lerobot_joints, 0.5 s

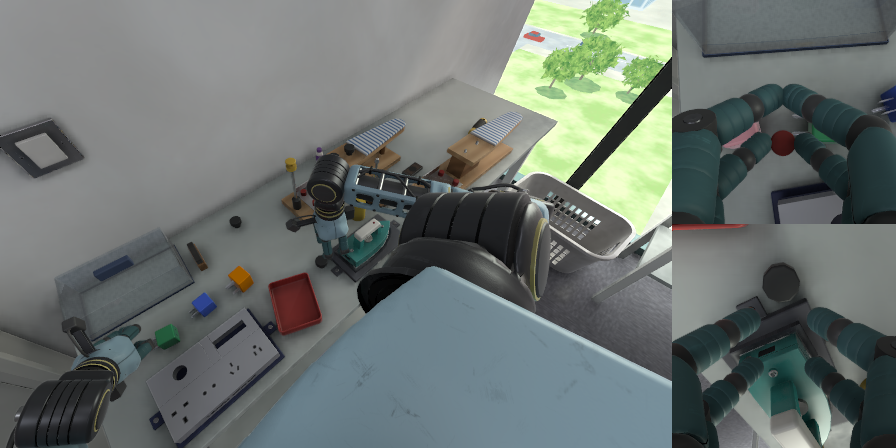R joints -29 52 15 124 49 -92 57, 319 -392 886, 3 -4 -100, 78 -63 5, 28, tips 19 -22 131, 19 22 131, -19 22 131, -19 -22 131. L joints 25 22 -54 103 10 -64 125, 517 9 898, 62 -28 -74, -41 -91 0, 0, tips 19 6 130, 19 -7 131, -19 -16 131, -19 15 131. Torso joints 776. Base. Head -57 52. Camera 94 -65 1469, 33 -52 -79, -84 -54 0
{"right_j1.pos": -29.2, "right_j2.pos": 51.8, "right_j3.pos": 14.6, "right_j4.pos": 124.2, "right_j5.pos": 49.2, "right_j6.pos": -92.4, "right_j7.pos": 57.0, "right_grip.pos": 25, "right_thumb_x.pos": 18.6, "right_thumb_y.pos": -22.0, "right_thumb_z.pos": 131.1, "right_index_x.pos": 18.6, "right_index_y.pos": 22.0, "right_index_z.pos": 131.4, "right_middle_x.pos": -18.6, "right_middle_y.pos": 22.2, "right_middle_z.pos": 131.0, "right_ring_x.pos": -18.6, "right_ring_y.pos": -22.3, "right_ring_z.pos": 131.2, "left_j1.pos": 25.0, "left_j2.pos": 21.5, "left_j3.pos": -54.1, "left_j4.pos": 103.2, "left_j5.pos": 9.7, "left_j6.pos": -63.6, "left_j7.pos": 125.3, "left_grip.pos": 0, "left_thumb_x.pos": 18.7, "left_thumb_y.pos": 5.6, "left_thumb_z.pos": 130.4, "left_index_x.pos": 18.6, "left_index_y.pos": -7.3, "left_index_z.pos": 130.6, "left_middle_x.pos": -18.6, "left_middle_y.pos": -15.7, "left_middle_z.pos": 131.3, "left_ring_x.pos": -18.6, "left_ring_y.pos": 14.6, "left_ring_z.pos": 131.2, "t1.pos": 775.6, "forward.pos": 0.0, "left.pos": 0.0, "turn_left.pos": 0.0, "pan.pos": -57.3, "tilt.pos": 51.7}

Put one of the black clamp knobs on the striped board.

{"right_j1.pos": -20.4, "right_j2.pos": 52.4, "right_j3.pos": 3.7, "right_j4.pos": 117.0, "right_j5.pos": 50.2, "right_j6.pos": -89.8, "right_j7.pos": 52.7, "right_grip.pos": 25, "right_thumb_x.pos": 18.6, "right_thumb_y.pos": -21.9, "right_thumb_z.pos": 131.2, "right_index_x.pos": 18.6, "right_index_y.pos": 22.0, "right_index_z.pos": 131.4, "right_middle_x.pos": -18.6, "right_middle_y.pos": 22.5, "right_middle_z.pos": 131.1, "right_ring_x.pos": -18.6, "right_ring_y.pos": -22.5, "right_ring_z.pos": 131.3, "left_j1.pos": 25.0, "left_j2.pos": 21.6, "left_j3.pos": -54.1, "left_j4.pos": 103.3, "left_j5.pos": 9.7, "left_j6.pos": -63.6, "left_j7.pos": 125.3, "left_grip.pos": 0, "left_thumb_x.pos": 18.7, "left_thumb_y.pos": 3.1, "left_thumb_z.pos": 129.2, "left_index_x.pos": 18.6, "left_index_y.pos": -4.3, "left_index_z.pos": 128.6, "left_middle_x.pos": -18.6, "left_middle_y.pos": -10.0, "left_middle_z.pos": 129.7, "left_ring_x.pos": -18.6, "left_ring_y.pos": 9.4, "left_ring_z.pos": 129.8, "t1.pos": 775.7, "forward.pos": 0.0, "left.pos": 0.1, "turn_left.pos": 0.0, "pan.pos": -57.3, "tilt.pos": 51.7}
